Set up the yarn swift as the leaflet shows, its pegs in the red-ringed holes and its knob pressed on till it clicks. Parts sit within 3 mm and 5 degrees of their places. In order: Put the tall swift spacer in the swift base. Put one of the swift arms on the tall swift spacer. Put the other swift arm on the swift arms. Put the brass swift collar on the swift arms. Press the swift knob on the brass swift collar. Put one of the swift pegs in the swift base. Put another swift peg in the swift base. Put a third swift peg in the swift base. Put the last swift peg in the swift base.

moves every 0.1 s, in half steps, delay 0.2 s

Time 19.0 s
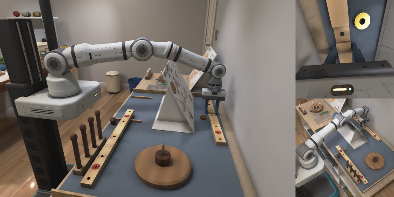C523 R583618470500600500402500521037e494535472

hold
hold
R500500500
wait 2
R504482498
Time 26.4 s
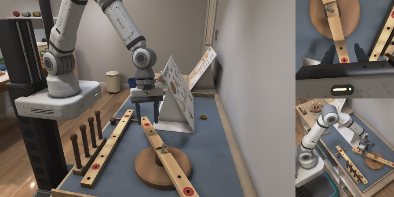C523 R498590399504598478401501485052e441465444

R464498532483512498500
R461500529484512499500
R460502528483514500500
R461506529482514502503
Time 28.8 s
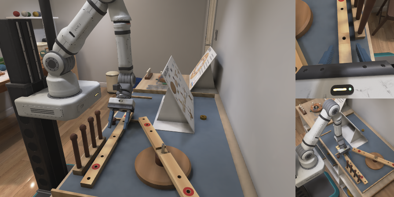C523 R466611419485571431402500521059e463477462

hold
hold
hold
R499500499501500501465
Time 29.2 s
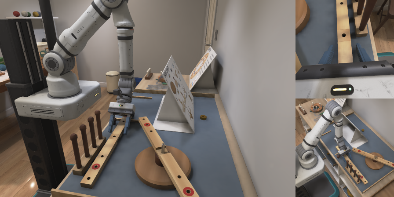C523 R466615419485571431402500521059e467481461

hold
R500500500
hold
hold
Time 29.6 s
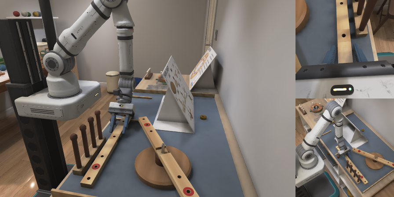C523 R466615419485571432402499521042e467480461

hold
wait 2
R500480500
R501460499500498500500
R504446496499490499500
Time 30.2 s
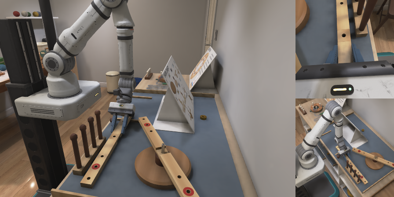C523 R466615419485571432402499521036e467480461

R512440490499480499500
R525436479500472500500
R534436469499466501500
R543438466497462500500
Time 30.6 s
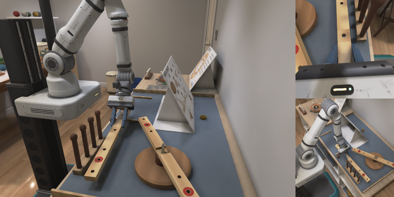C523 R468605418491572431401500513036e457471462

R547442468497462500500
R547446470499462499500
R547450470499462499500
R546456475503464500500
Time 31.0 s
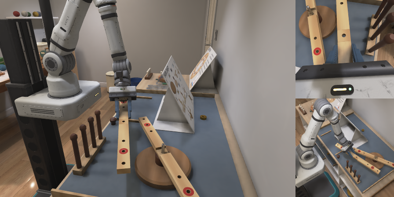C523 R476592411509571431401499486036e443462460

R545460479506464503500
R542464485510464504500
R538470486513466507500
R536472488513468507500
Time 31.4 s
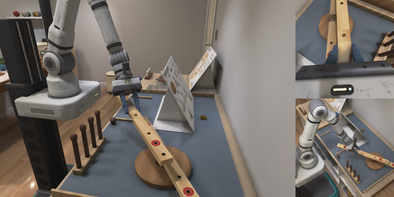C523 R486583406528573438409499459036e431457458

R535474489510466507500
R534476491507466507500
R534478491504466504500
R532480489500468500500
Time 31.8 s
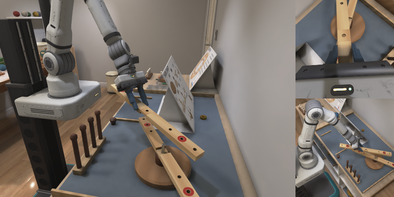C523 R494577403537580454422500437036e425454456

R528482491499468499500
R527484492497466497500
R527486492497464494500
R524490489496464493500
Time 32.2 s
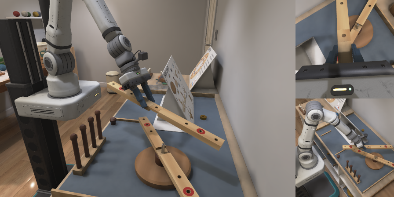C523 R501573401546582466440500420036e423455454

R524492487494466489500
R519496488494464486500
R517500488495464487500
R512504487497464486500
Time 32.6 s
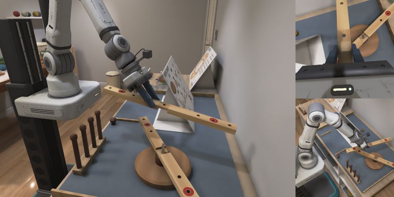C523 R506572399557579478464500407036e424456450

R510510487497464486500
R502516483498464490500
R498522479500464494500
R494530475501464496500
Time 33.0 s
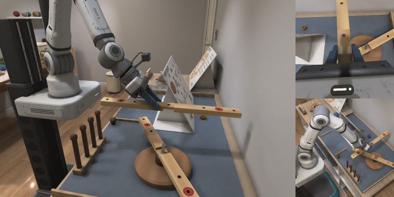C523 R509573396569572493491500400036e426459442

R488538469500464497500
R481546462501470499500
R475548457501476499500
R479542458499486499500
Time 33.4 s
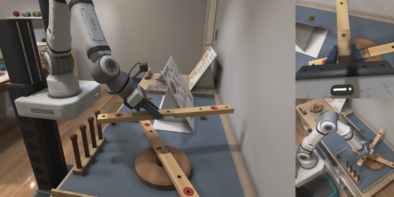C523 R508579391570570513518500402036e430466429

R483532465
R491516480
R497504494500502500500
hold
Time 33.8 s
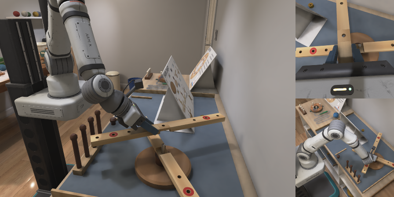C523 R504589383568570522530500405036e432474417

hold
R499500480
R499502460501498499500
R499506452
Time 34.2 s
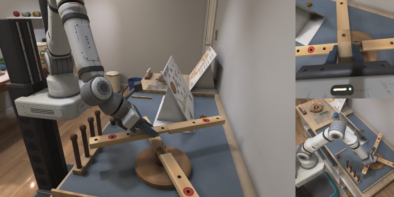C523 R503589382568570521529500404036e432475417

R499510458
R501514470
R501516479
R500516489
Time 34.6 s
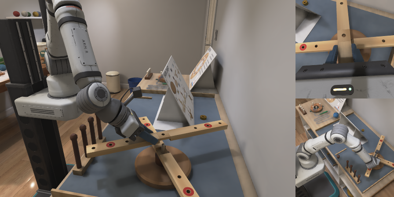C523 R503591373568570522530500405036e432479411

R498514496
R499514501
R500512500
R500506500500500500500
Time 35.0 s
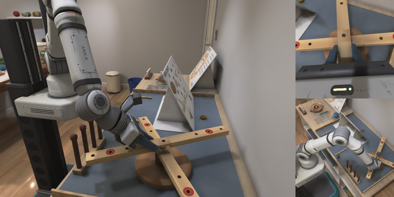C523 R503595370568570522530500405036e433482408

hold
R500500500
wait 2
R499506501
R497516500500502500500
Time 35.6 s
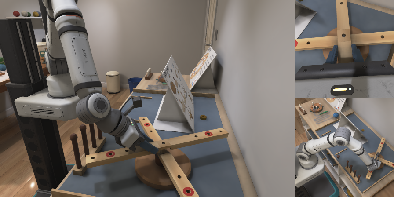C523 R503596370568570522530500405036e434483408

R497520500
R499520501
R500516500
R500514500
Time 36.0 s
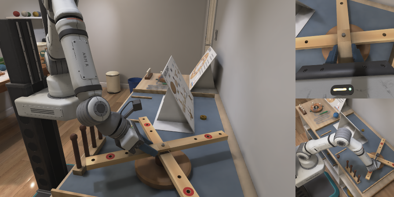C523 R503599370568570521530500404036e434485407

R500508500
hold
hold
hold
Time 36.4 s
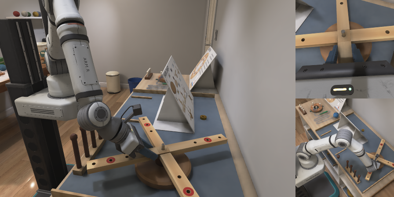C523 R503603370568570521529500404036e435487405

hold
R500498497501492499500
R501500496501484499500
R501502493499478499500
R503502494499476499500
R503502494500476500500
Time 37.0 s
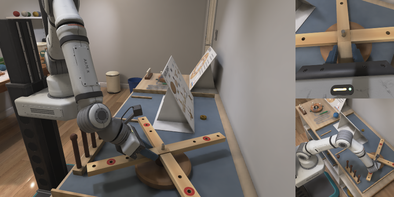C523 R503603370567570526535501406036e435488404

R503502494500480500500
R501500496500486500500
R500500497500492500516
R501500499500496500500
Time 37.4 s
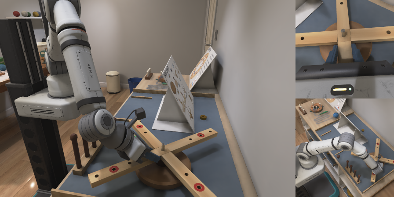C523 R504603369562570536551500414036e437493401

R500500500
hold
hold
hold
